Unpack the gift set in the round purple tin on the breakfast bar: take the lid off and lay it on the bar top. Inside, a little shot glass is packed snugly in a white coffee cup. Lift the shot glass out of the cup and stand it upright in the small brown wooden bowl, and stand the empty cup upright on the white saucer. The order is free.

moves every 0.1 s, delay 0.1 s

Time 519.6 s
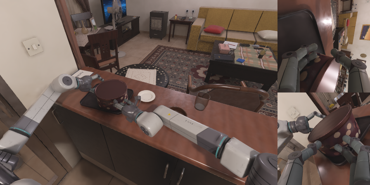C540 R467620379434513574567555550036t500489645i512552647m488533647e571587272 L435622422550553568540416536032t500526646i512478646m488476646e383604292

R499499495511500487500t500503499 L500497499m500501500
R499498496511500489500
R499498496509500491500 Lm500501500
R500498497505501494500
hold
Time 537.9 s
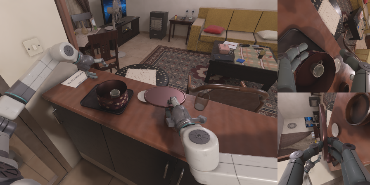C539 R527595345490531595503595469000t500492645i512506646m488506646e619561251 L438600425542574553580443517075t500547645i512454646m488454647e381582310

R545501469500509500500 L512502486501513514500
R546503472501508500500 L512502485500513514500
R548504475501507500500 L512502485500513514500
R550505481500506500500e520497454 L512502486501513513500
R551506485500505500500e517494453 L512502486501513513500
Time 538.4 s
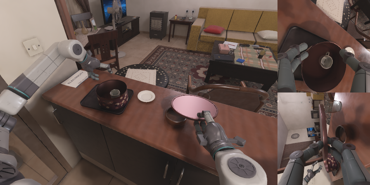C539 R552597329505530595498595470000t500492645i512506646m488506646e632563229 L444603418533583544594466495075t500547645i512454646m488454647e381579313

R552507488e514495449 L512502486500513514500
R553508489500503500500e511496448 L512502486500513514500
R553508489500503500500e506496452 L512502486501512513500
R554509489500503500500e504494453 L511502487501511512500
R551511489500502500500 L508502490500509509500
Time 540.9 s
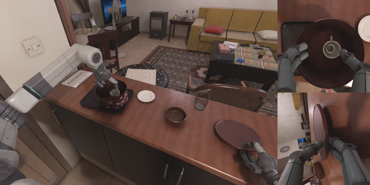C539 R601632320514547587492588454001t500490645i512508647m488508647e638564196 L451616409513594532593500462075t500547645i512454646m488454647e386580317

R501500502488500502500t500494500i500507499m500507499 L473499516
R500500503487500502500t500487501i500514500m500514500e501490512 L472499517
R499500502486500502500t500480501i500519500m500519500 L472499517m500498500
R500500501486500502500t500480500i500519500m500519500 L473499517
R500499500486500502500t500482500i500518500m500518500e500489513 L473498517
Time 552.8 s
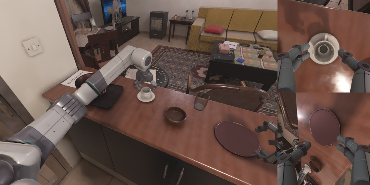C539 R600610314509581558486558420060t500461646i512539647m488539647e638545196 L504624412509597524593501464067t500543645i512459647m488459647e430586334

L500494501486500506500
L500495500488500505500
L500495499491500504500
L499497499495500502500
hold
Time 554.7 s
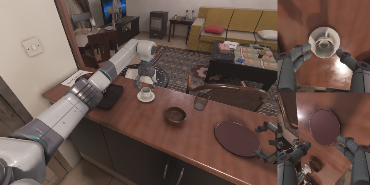C539 R600610314509581558486558420060t500461646i512539647m488539647e638545196 L504622412498600502593502463057t500537646i512464647m488463647e446575338

L499500499t500495500i500505500m500505500
L499501499t500496500i500505500m500505500
L499501499t500495499m500504499
L499501499t500498500i500502500m500502500
L499502499t500496499i500503499m500503499
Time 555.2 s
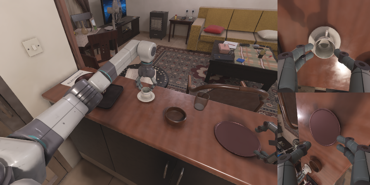C539 R600610314509581558486558420060t500461646i512539647m488539647e638545196 L504623412498600502593503463047t500532645i512469647m488468647e446575338

L499502499t500501500i500501500m500500501
hold
Lt500502501
hold
hold
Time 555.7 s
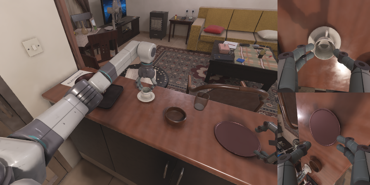C539 R600610314509581558486558420060t500461646i512539647m488539647e638545196 L504624412498600502593503463045t500531645i512470647m488469647e446575338

Lm500500499
Lt500496500i500504500m500505499
L499497498t500495500i500505500m500506500
L499496498t500495500i500505500m500505500
L499497499t500495500i500501500m500505500
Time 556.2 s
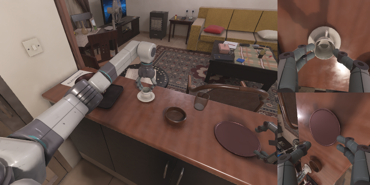C539 R600610314509581558486558420060t500461646i512539647m488539647e638545196 L504624412498600502593503463038t500528646i512473647m488473647e445575338

Lt500495500i500499500m500505500
Lt500499500i500501500m500501500
Lt500496498i500504499m500504499
Lt500493498i500507499m500506498
hold
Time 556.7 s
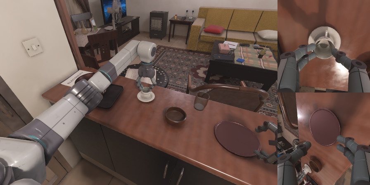C539 R600610314509581558486558420060t500461646i512539647m488539647e638545196 L504623412498600502593503463035t500527646i512474647m488475647e446575338

Lt500492498m500506498
hold
hold
L499494499
L499489499t500492498m500506499
L499486499i500506499
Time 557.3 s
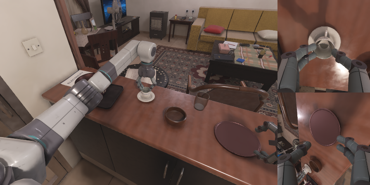C539 R600610314509581558486558420060t500461646i512539647m488539647e638545196 L504623412498600502593503463033t500526645i512475647m488475646e446575338

L499485498t500491498
L499481498i500506498m500507498
L499477499
L499478499i500507498m500508498
L500483498t500491497
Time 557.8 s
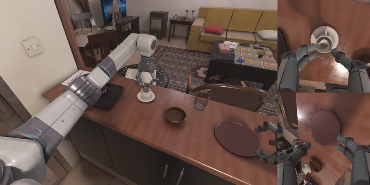C539 R600610314509581558486558420060t500461646i512539647m488539647e638545196 L504614412498600502593503463033t500525646i512475647m488475647e445571339

L499490498
L499495499
hold
Lt500490497m500508498
L500498498
L504492493
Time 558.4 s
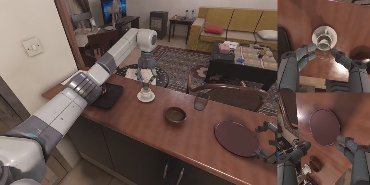C539 R600610314509581558486558420060t500461646i512539647m488539647e638545196 L504610412498600502593503463033t500525645i512475646m488475647e446569339

L509487486
L518489475500502500500
L525496466500505500500e500503499
L529500462500506500500e502504499
L530500460500507500500e504503499
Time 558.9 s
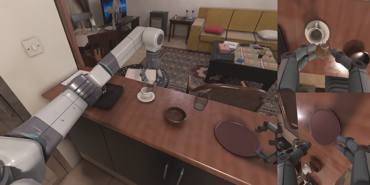C539 R600610314509581558486558420060t500461646i512539647m488539647e638545196 L512606402498600502592503460033t500525645i512475646m488475647e445571339

L531502459499507500500e507503499
L531501460499506499500e510499500
L530501461499506499500e511497500
L530500461500507500500e512493500
L529502461500506500500e515496499
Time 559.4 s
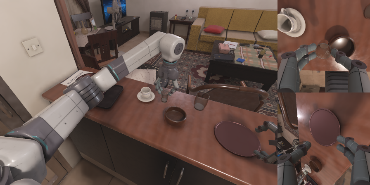C539 R600610314509581558486558420060t500461646i512539647m488539647e638545196 L529608381498600502586503449033t500525645i512475646m488475647e447571339

L525503466499505500500
L516508478499504500500
L505513491
L500510498500500499500
hold
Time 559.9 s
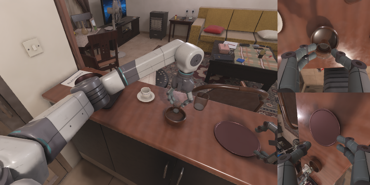C539 R600610314509581558486558420060t500461646i512539647m488539647e638545196 L540612367498600502582503442033t500525645i512475646m488475647e453572338

hold
hold
L499506499
L499514500
L499518501
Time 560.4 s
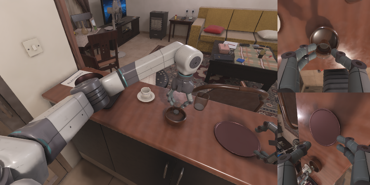C539 R600610314509581558486558420060t500461646i512539647m488539647e638545196 L540614367499600502582502442033t500525645i512475646m488475647e452573338

L499516500
L499512499500501500500
L499508499
L499506499
L498505499
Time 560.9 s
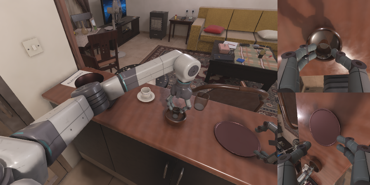C539 R600610314509581558486558420060t500461646i512539647m488539647e638545196 L540622367498600502581503442033t500525645i512475646m488475647e452576337

L498503500
hold
hold
L499498499
Lt500493498i500505499m500506498
Lt500498500i500502500m500502500
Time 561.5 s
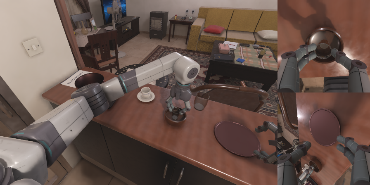C539 R600610314509581558486558420060t500461646i512539647m488539647e638545196 L540624367498600502581503442033t500525645i512475646m488475647e452577337

Lt500501500i500499500m500499500
Lt500501500i500499500m500499500
Lt500502500i500498500m500498500
Lt500502500i500497500m500497500
Lt500506500i500494500m500494500
Lt500510500i500489500m500489500
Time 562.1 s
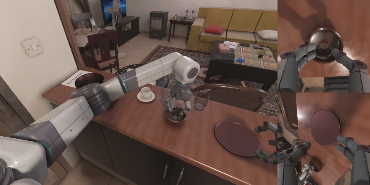C539 R600610314509581558486558420060t500461646i512539647m488539647e638545196 L540624367498600502581503442038t500528646i512473647m488473647e452577337

Lt500510500
hold
hold
hold
hold
hold
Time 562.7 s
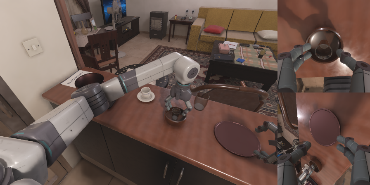C539 R600610314509581558486558420060t500461646i512539647m488539647e638545196 L540624367498600502581503442059t500539646i512463647m488462647e452577337

L499497499
L499489499
L499479499
L497469498501500499500
L496466496503500497500
L493469492507500494500
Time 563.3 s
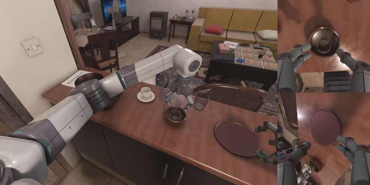C539 R600610314509581558486558420060t500461646i512539647m488539647e638545196 L540614367500600503581502442060t500539646i512463647m488462647e452574337

L489475488511500492500
L487482485513500491500e470507500
L487488484513500490500e469509498
L488491484513500490500
L489491484513500490500
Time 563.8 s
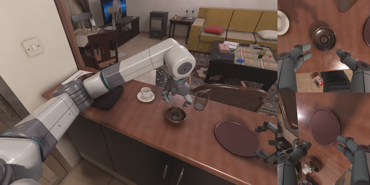C539 R600610314509581558486558420060t500461646i512539647m488539647e638545196 L535604361516596525582501442060t500539646i512463647m488462647e438575339

L488491483514500490500
L488491484514500490500
L489491485513501490500
L490492487511501491500
L492494489508500493500
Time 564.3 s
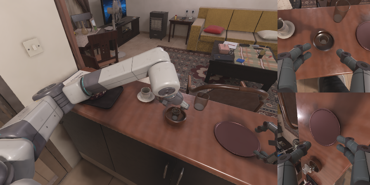C539 R600610314509581558486558420060t500461646i512539647m488539647e638545196 L530600353533582547581501442060t500539646i512463647m488462647e422576337

L495495493505500496500
hold
L499499498501500500500
L499499499
hold
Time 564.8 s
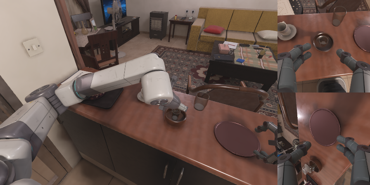C539 R600610314509581558486558420060t500461646i512539647m488539647e638545196 L528599351537577552581500442060t500539646i512463647m488462647e417576335

hold
hold
hold
hold
hold
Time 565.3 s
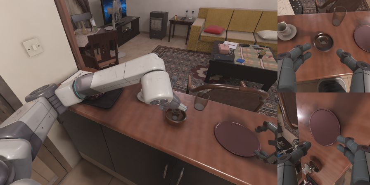C539 R600610314509581558486558420060t500461646i512539647m488539647e638545196 L528599351537577552581500442060t500539646i512463647m488462647e417576335

hold
hold
hold
hold
hold
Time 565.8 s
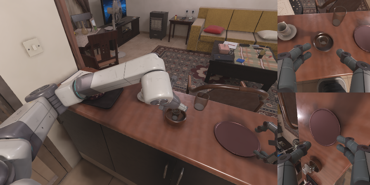C539 R600610314509581558486558420060t500461646i512539647m488539647e638545196 L528599351537577552581500442060t500539646i512463647m488462647e417576335

done
